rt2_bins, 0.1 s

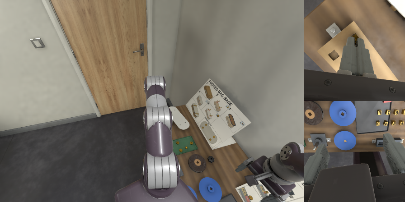R 349 33 341, 0 0 -100, 0 -100 0, 94. L 288 633 59, 27 18 -95, 53 -85 -1, 3. Base. Head 65 46. Camera -24 76 890, 29 62 -72, 90 -43 0

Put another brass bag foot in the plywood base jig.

0 128 128 128 128 128 128 0 128 128 127 128 128 128 255 128 128 128 128 128
